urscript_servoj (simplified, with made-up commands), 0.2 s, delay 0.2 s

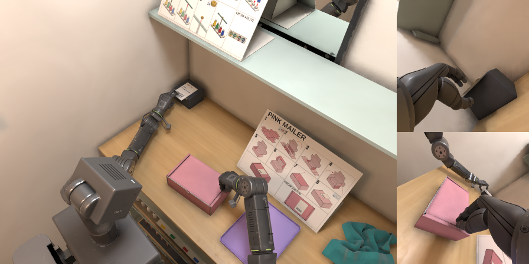R joints 57 26 -52 96 84 -73 -32, 497 7 973, 1 14 -99, 5 99 14, 0, tips 13 34 104, 18 42 106, 4 41 105, -11 43 102, -23 44 92. L joints 34 24 23 47 -36 18 39, 685 560 926, 83 34 -45, -44 -10 -89, 35, tips 13 -15 104, 20 -63 106, 5 -63 106, -8 -34 56, -18 -33 51. Torso joints 721. Base. Camera 21 -404 2052, 42 49 -77, 76 -65 0
right: servoj([0.9929, 0.4508, -0.9116, 1.6782, 1.4667, -1.2819, -0.5524])
right: rq_move(255)
right: set_thumb([0.013, 0.034, 0.104])
right: set_index([0.018, 0.042, 0.106])
right: set_middle([0.004, 0.041, 0.105])
right: set_ring([-0.011, 0.043, 0.102])
right: set_little([-0.023, 0.044, 0.092])
left: servoj([0.5909, 0.4137, 0.3947, 0.8143, -0.6328, 0.3184, 0.6739])
left: rq_move(144)
left: set_thumb([0.013, -0.015, 0.104])
left: set_index([0.020, -0.063, 0.106])
left: set_middle([0.005, -0.063, 0.106])
left: set_ring([-0.008, -0.034, 0.056])
left: set_little([-0.018, -0.033, 0.051])
set_torso([0.721])
set_base([0.000, 0.000, 0.0000])

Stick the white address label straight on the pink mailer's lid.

right: set_thumb([0.014, 0.039, 0.103])
right: set_index([0.017, 0.040, 0.105])
left: servoj([0.7018, 0.4064, 0.4287, 0.6495, -0.6389, 0.3847, 0.5848])
left: set_thumb([0.013, -0.016, 0.105])
left: set_index([0.020, -0.064, 0.106])
left: set_ring([-0.008, -0.034, 0.055])
left: set_little([-0.017, -0.033, 0.050])
set_base([0.000, 0.000, 0.0004])
